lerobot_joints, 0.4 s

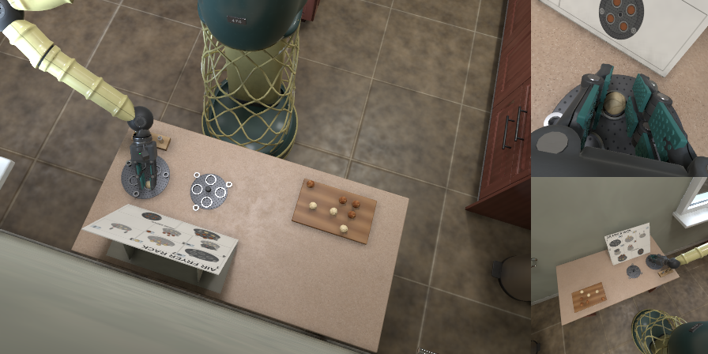R joints 91 56 47 124 1 50 105, 681 -237 45, 74 16 -65, 20 -98 -1, 27. Torso joints 814. Camera 1051 211 1442, -32 -3 -95, -18 98 3
{"j1.pos": 91.1, "j2.pos": 56.2, "j3.pos": 46.6, "j4.pos": 123.7, "j5.pos": 0.6, "j6.pos": 49.7, "j7.pos": 105.1, "grip.pos": 24, "t1.pos": 814.0}

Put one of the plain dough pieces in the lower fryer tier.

{"j1.pos": 91.0, "j2.pos": 56.1, "j3.pos": 46.7, "j4.pos": 123.6, "j5.pos": 0.6, "j6.pos": 49.6, "j7.pos": 105.1, "grip.pos": 29, "t1.pos": 813.9}
